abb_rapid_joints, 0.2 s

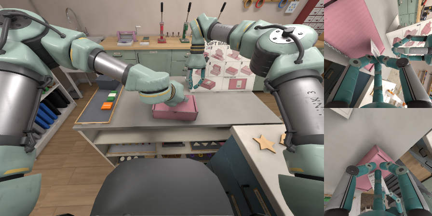R joints 112 14 -115 51 -100 126 -22, 578 -157 985, -24 -2 -97, -95 -18 24, 10, tips 0 -13 147, 11 7 147, -11 7 147. L joints 116 15 -105 126 -149 74 100, 486 -80 991, 64 -42 -65, 73 5 68, 0, tips 0 9 144, 6 -4 143, -6 -3 143. Torso joints 261. Base. Head 0 45. Camera 108 -1 1299, 70 0 -71, 0 -100 0
T_ROB_R: MoveAbsJ [111.9,14.0,-115.0,51.3,-99.7,126.3,-22.2], vmax, fine, tool0;
T_ROB_R: g_MoveTo 10.4;
T_ROB_R: Set_thumb [0.0,-13.4,146.7];
T_ROB_R: Set_index [11.0,6.8,146.7];
T_ROB_R: Set_middle [-11.4,6.7,146.7];
T_ROB_L: MoveAbsJ [115.6,14.8,-105.2,125.7,-149.1,74.3,100.3], vmax, fine, tool0;
T_ROB_L: g_MoveTo 0.0;
T_ROB_L: Set_thumb [0.0,8.9,144.3];
T_ROB_L: Set_index [6.4,-3.5,143.3];
T_ROB_L: Set_middle [-5.6,-3.3,142.8];
Set_torso [260.8];
Set_base [0.0,0.0,0.0];
Set_head [0.0,45.0];

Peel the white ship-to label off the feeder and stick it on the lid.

T_ROB_R: g_MoveTo 10.7;
T_ROB_R: Set_thumb [0.0,-13.6,146.8];
T_ROB_R: Set_index [11.0,7.1,146.8];
T_ROB_R: Set_middle [-11.8,6.4,146.6];
T_ROB_L: Set_thumb [0.0,1.4,140.5];
T_ROB_L: Set_index [-4.1,2.5,136.7];
T_ROB_L: Set_middle [3.4,1.7,136.8];
Set_base [0.1,0.1,0.0];
